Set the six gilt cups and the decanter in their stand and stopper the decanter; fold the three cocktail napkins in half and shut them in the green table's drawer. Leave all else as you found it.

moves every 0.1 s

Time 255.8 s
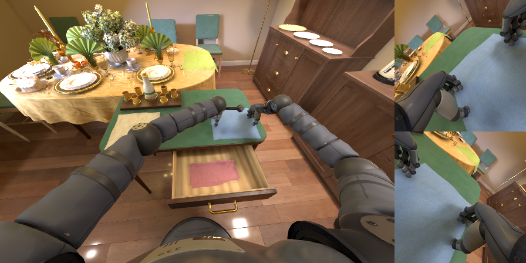C550 R578635386500600500485500599045t515516624i521574625m504576625r487575621l472578610e612592288 L526635384500600500491500400044t515483624i521426625m504423625r488425622l473424609e462577308 E494550

Ri500495500m500495500r500495500 Li500505500m500505500r500505500l500506500
Rt500505500i500495500m500495500r500495500l500496500 Lt500496500i500505500m500505500r500505500l500505500
Rt501500500i500495500m500495500r500495500l500496500 Lt501495500i500505500m500505500r500505500l500505500
Ri500495500m500495500r500495500l500496500 Li500505500m500505500r500505500l500505500
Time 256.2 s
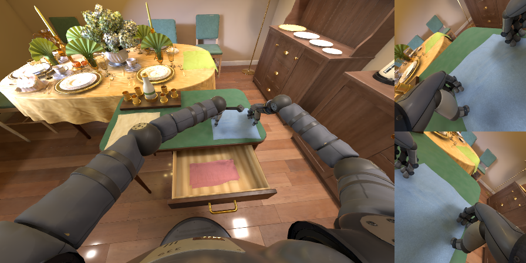C550 R578635386500600500485500599039t515516624i521570626m504570625r487568621l472573610e612591288 L526635384500600500491500400037t515481625i521432625m504426625r488432622l472431609e462577308 E494550

Ri500494500m500495500r500495500l500495500 Lt501494500i500505500m500505500r500505500l500505500
Ri500494500m500495500r500495500l500495500 Lt500494500i500505500m500506500r500505500l500505500
Ri500493499m500495500r500495500l500495500 Lt500494500i500505500m500501500r500505500l500504500
Rt499500500i500497499m500495500r500495500l500494500 Lt500494500i500505500r500505500l500505500
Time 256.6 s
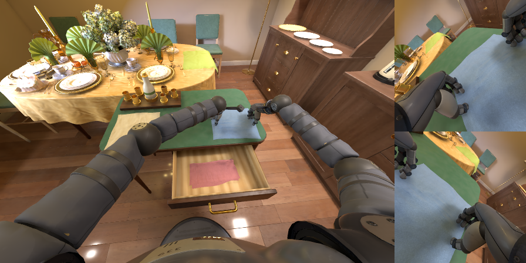C550 R578635386499600501485499599034t516516624i522567626m504564625r487562621l472566610e612591288 L526635384500600501491501400028t515476625i521438625m504428626r488438622l472437609e462577308 E494550

Rm500495500r500495500l500494500 Lt500493499i500505500r500505500l500504500
Rm500495500r500495500l501494500 Lt500493500i500505500r500505500l500504500
Rm500495500r500495500l501494500 Lt500493500i500505500r500505500l500505500
Rt500499500m500495500r500495500l500494500 Lt500496500i500505500r500505500
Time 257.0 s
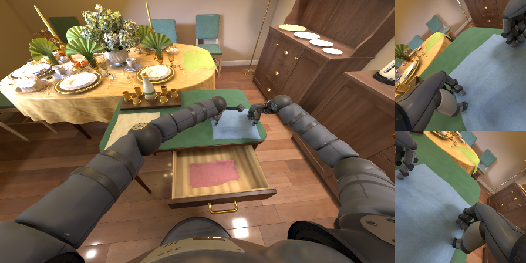C550 R578635386500600500485499599030t515517624i521566625m504558625r487556622l473559610e612592288 L526635384501600500491500400020t515471625i521444626m504428626r488444622l472443609e462577308 E494550

Rm500495500r500495500l500494500 Lt500499499i500506500r500505500l500505500
Rm500494500r500495500l500494500 Li500506500r500505500l500505500
Rm500494500r500495500l500494499 Li500506499r500506500l501505500
R500503499t501515498i499495499m501497498r500503500l500503499 Lt501492498i500504498m500502499r500496500l501497500
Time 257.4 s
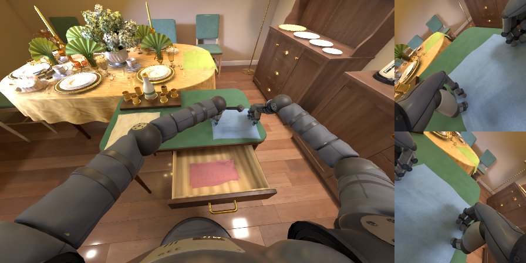C550 R578635386500600501485499599028t515517624i521566625m504554626r487550622l472551609e612592288 L526635384501600500491500400017t515472625i521451625m504428625r488450622l472449609e462577308 E494550

Rt502526495i499489497m501495497 Lt502481495i499507497m500504499l500494500
Rt500508500i500496500m500499499r500497500l500497500 Lt503472490i499510495m500507498l500494500
Rt499497501i500499501m500502501r500495500l500496500 Lt503474490i499510495m500509498r500499500l500498500
Ri500501502r500494500l501495500 Lt504476490r500501500l500501500
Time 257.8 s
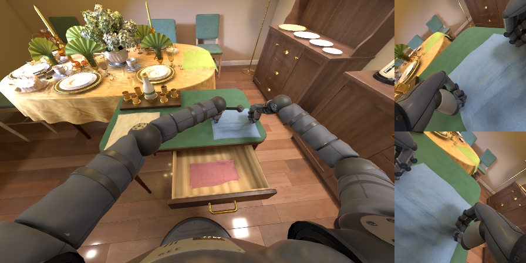C550 R578635386500600500485500599010t516530623i521558624m504552624r487549622l472551609e612592288 L526635384500600500491500400000t513460622i521455624m504435623r488445622l472443609e462577308 E494550

Ri500499501l501498500 Li498512494m500505499r500502500l500502500
Ri500498501 Lt505478491m500504500r500503500l500503500
Ri500496501 Lt505478491i498513494r500503500
Ri500496500 Lm500503500r500503500l500503500
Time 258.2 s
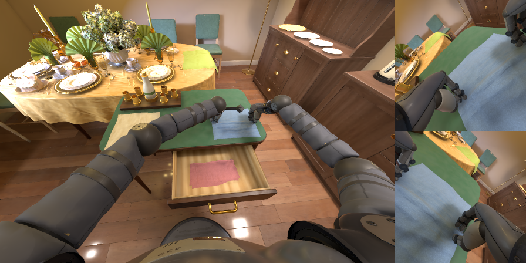C550 R578635386499600501485499599015t515525624i521555626m504554625r487547622l473549609e612591288 L526635384500600500491500400000t511449619i521456623m504439623r488448622l472446609e462577308 E494550

Ri500494499 Lt503510506i500497501m500499502r500504500l500503500
Ri500493499 Lt504508506m500501502r500505500l500505500
Lt505505505m500502502
Rt501511499i500495498m500499500r500501500 Lt505500502m500503501
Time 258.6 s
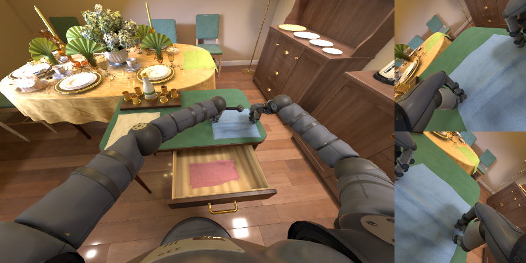C550 R578635386500600501485499599013t515525624i521551626m504554625r487547622l473549609e612592288 L526635384500600500491500400000t510453623i521454624m504440625r488453622l472451609e462577308 E494550

Rt502522495i499490495m500495498 Lt505499501m500504500
R500500501500500500500t503531490i499487494m500492497r501500500 L500500500m500505500
Rt503528489i499488494m500491496r500499500 Li499498501m500501500r500498500l500498500
Rm500494498 L500501500t505491496i499504498m500504498
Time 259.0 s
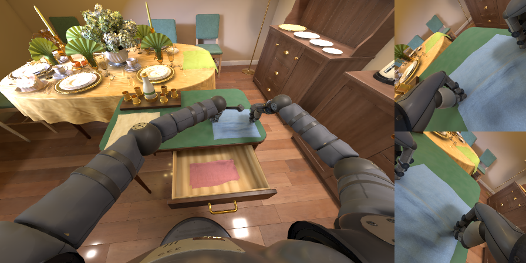C550 R578635386500600500485500599000t515535623i521548625m504548623r488547622l473549609e612591288 L526635384500600500491500400000t511452623i521452625m504441626r488452622l472450609e462577308 E494550

Rt503527489i497487493m501495498 Lt507481491i498511495m501506496r500499500l500499500
Ri498485493 Lt507476488i498514493m501508496
Rm501494498 Lt507478489i499513494
hold
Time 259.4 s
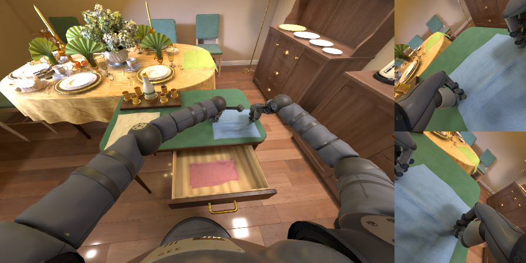C550 R578635386500600501485499599000t516536623i522549625m505548624r487547622l473549609e612591288 L526635384500600500491500400000t510448621i520454624m504441625r488452622l472450609e462577308 E494550

Rt502526489i497484492 Lt507480490
R500499500m500493497 L500500500
R500496499i497483492 L500498500
R500493500 L500497501
R500491500 L500495501
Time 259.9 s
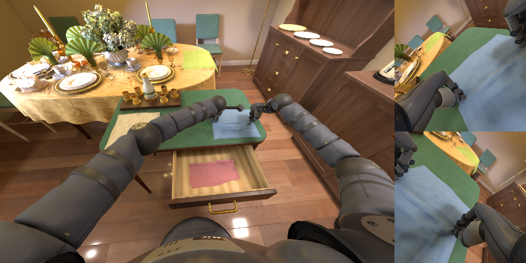C550 R578633386500600501485499599000t515536623i522549625m505548625r487547622l473549609e612591288 L526634384500600500491500400000t509448621i519454624m504440626r488452622l472450609e461577308 E494550

R500490499t503527489m500492496 L500494500
R500490499 L499495499
R499490500 L499495499t509481489i500510494r500497500l500497500
R499491500t503527488m501494497 L500495500t507489494i502506498m500506498
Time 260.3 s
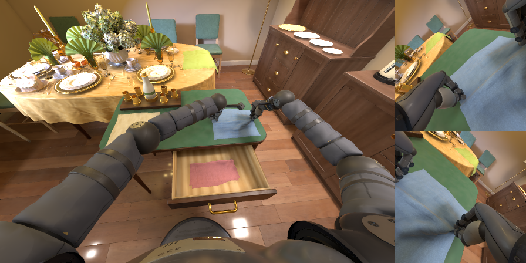C550 R578629386499600501485499599000t515538623i522550626m503545624r487547622l473549609e613590288 L526632384500600500491500400000t511447621i521455623m504440626r488451622l472449609e461576308 E494550

R500491500 L500495500t504498498i501500500m500504499
R500492500 L500496500t501507502i499495502m500501500
R500494499
L500499500
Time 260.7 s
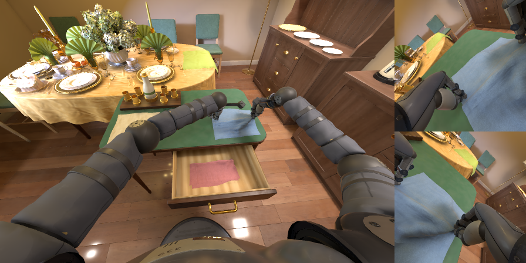C550 R578626386500600501485499599000t515538623i522550626m503544624r487547622l473549609e613588289 L526630384500600500491500400000t511451621i522454624m504441626r488449622l472447609e460575309 E494550

Lt502502501
Li501497501m500501500
hold
Lm500501499
Lt502503501i502497501r500499500
Lt501513503i502488504m500493501r499490501l498491502
Lt501531503i502470504m500486500r499474501l498477503
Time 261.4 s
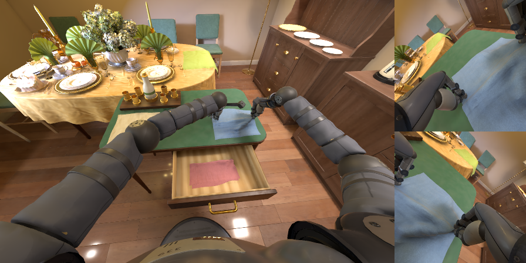C550 R578625385500600501485499599000t515538623i522550626m503544624r487547622l473549609e613588288 L526630384500600500491500400000t511454622i523452625m504440626r488446622l471445610e460575309 E494550

Lt501536502i502465503m500474500r500473500l501472501
Lt501530499i502471499r501475499l502480499
Li499482498l501486497
Lt501507500i498488497r500493499l501492498
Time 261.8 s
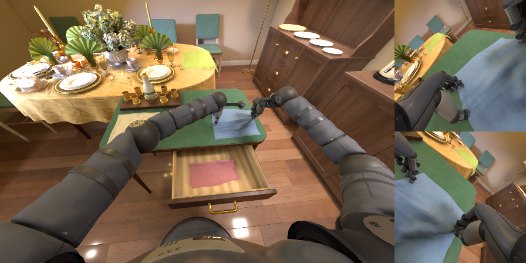C550 R578625385500600500485499599000t515538623i522550626m503544624r487547622l473549609e613588288 L526630384500600500491500400060t513491624i525417628m504415626r488415622l472416610e460575309 E494550

Li497496498m500498500
Lt501500500
Lt501500500
Lt501500500
Lt501500500i499500499
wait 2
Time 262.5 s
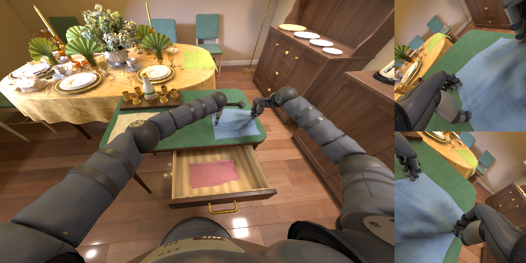C550 R578625385499600500485499599000t515538623i522550626m503544624r487547622l473549609e613588288 L526630384500600500491500400065t514493624i521413625m504413626r487413622l472411609e460575309 E494550

L501503499501500500500
L502506498
L503507498501500500500
L502507498
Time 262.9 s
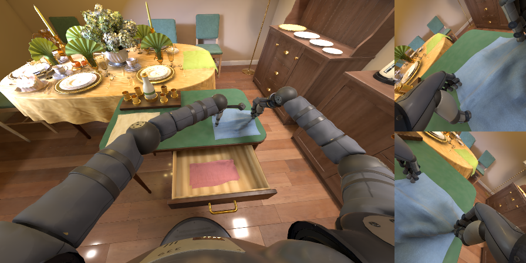C550 R578625385500600500485499599000t515538623i522550626m503544624r487547622l473549609e613588288 L527632384500600501491501400065t514493624i521413625m504413626r487413622l472411609e461576308 E494550

L501507499
L500506500
L500505500
L500505499
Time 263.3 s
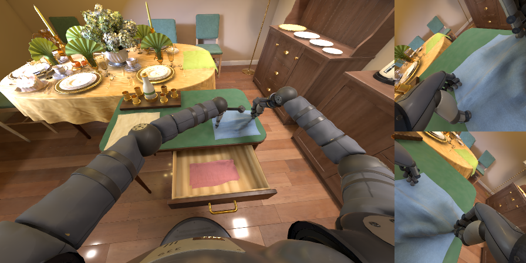C550 R578625385500600501485499599000t515538623i522550626m503544624r487547622l473549609e613588288 L527635384500600502491502400065t514493624i521413625m504413626r487413622l472411609e462577308 E494550

L500504499
Lt501500500
R500501501 Lt501500501m501501500
hold
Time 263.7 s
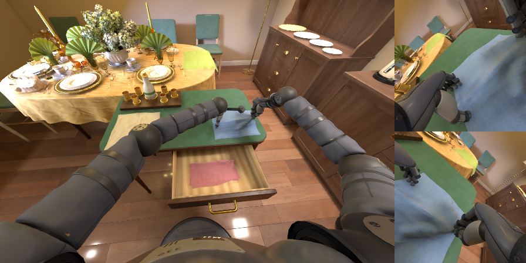C550 R578626386500600501485499599000t515538623i522550626m503544624r487547622l473549609e613589289 L527635384500600502491502400065t514493624i521413625m504413625r487413622l472411609e462578308 E494550

hold
Lt502500500
Lt501496500i500506501m500505500r500505500l500505500
Lt501489500i500513501m500512500r500512500l500512500
Li500512500r500512500l500511500
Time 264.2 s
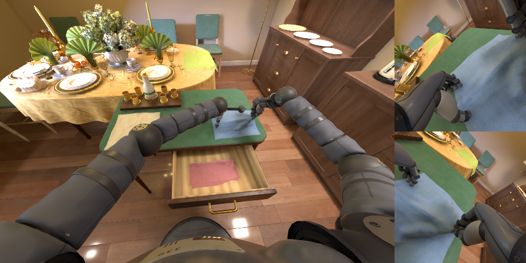C550 R578625386500600501485499599000t515538623i522550626m503544624r487547622l473549609e613589289 L527635384500600501491501400060t514492625i521419626m504416626r487418622l472418610e462577308 E494550

Lt501500500i500512500m500512500r500512500l500511500
Lt501502500m500506500r500505500l500504500
Li500504500m500506500r500504500l500504500
Lm500506500r500502500
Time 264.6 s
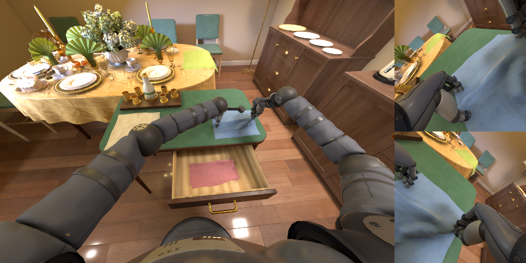C550 R578626386500600501485499599000t515538623i522550626m503544624r487547622l473549609e613589289 L527635384500600502491502400049t514492625i521430626m504426626r487429622l472427609e462577308 E494550

Lt501492500i500506499m500503499r500506500l500506500
Lt502480498i499511497m500505498
Lt503469495i499515495m500508497r500504500
Lt503468494i499514496m500509498r500504500l500504500
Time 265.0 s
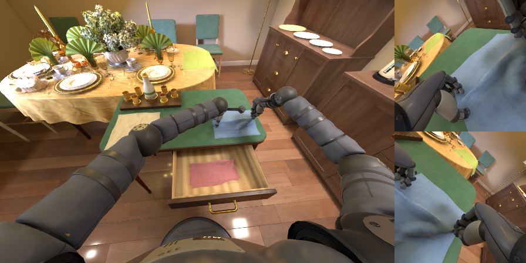C550 R578625386500600501485499599000t515538623i522550626m503544624r487547622l473549609e614589289 L527635383500600501491501400029t514481624i520441623m504431624r487434622l472433609e462578308 E494550

Lt503475494i500512498m500509499r500506500l500506500
Li500508499m500508499r500508500l500508500
Lt500499500i500505500m500506500r500508500l500508500
Lt500502501i500504500m500504501r500507500l500507500
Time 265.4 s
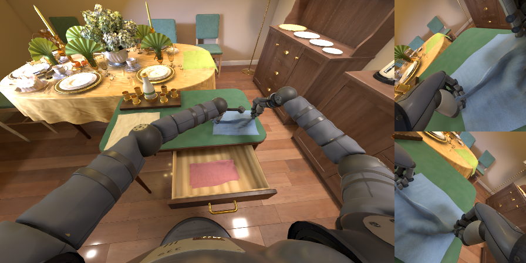C550 R578625386500600501485499599000t515538623i522550626m503544624r487547622l473549609e613589289 L527635384500600502491502400003t516463621i520448623m504441623r487443622l472441610e462578307 E494550

Lt499505502i500503501r500506500l501506500
Lt499505502m500502501r500505500l501505500
Lm500502501r500504500l500504500
Li500501501m500502501r500504500l500503500
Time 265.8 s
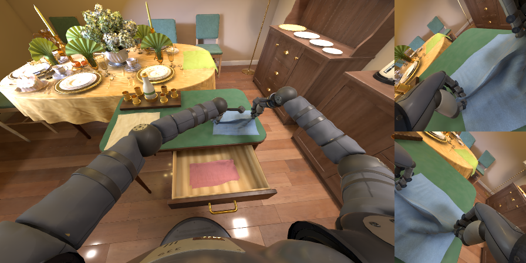C550 R578626386500600501485499599000t515538623i522550626m503544624r487547622l473549609e613589289 L527635384500600502491502400005t515467622i520451624m504443624r487449622l472448610e462578307 E494550

L500503499500500501500t500503501i500500501l500503500
L500503499501500501500
L500503498501500500500t500502501m500502500r500502500
L500502498501500500500
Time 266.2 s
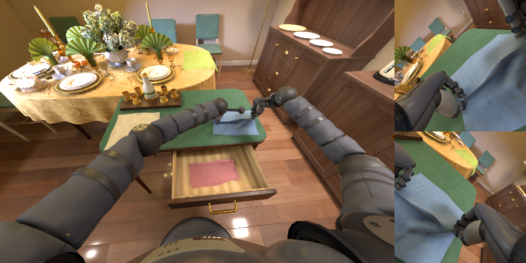C550 R578626386500600501485499599000t515538623i522550626m503544624r487547622l473549609e613589289 L527635384500600504491504400006t515469623i520452625m504444625r487452622l472451610e462578308 E494550

L500502498502500500500
Lt500503501
L500502499501500500500i500501500m500501500
L500502499502500500500
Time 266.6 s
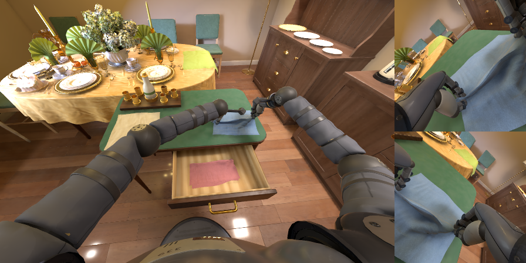C550 R578625386500600501485499599000t515538623i522550626m503544624r487547622l473549609e613589289 L527635383500600506491506401005t515468623i520451625m504445625r487454622l472451610e460578308 E494550

L500502499502500500500
L500502499502500500500t500502501
hold
Lm500501501
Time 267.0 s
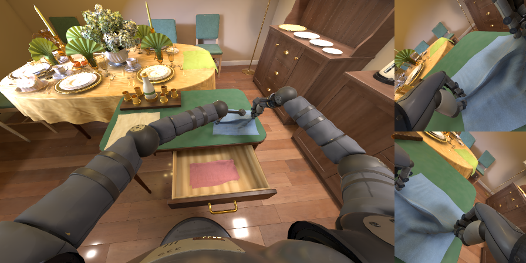C550 R578625386500600501485499599000t515538623i522550626m503544624r487547622l473549609e613589289 L527635383500600509491509401004t515468623i520452625m504446625r487454622l472451610e459579308 E494550

hold
Li500501500
Lt500501501m500501500
Lt500503501i501499501m499499500r500497500l499498500
Lt500509501i501487503m499488501r499485502l497487502
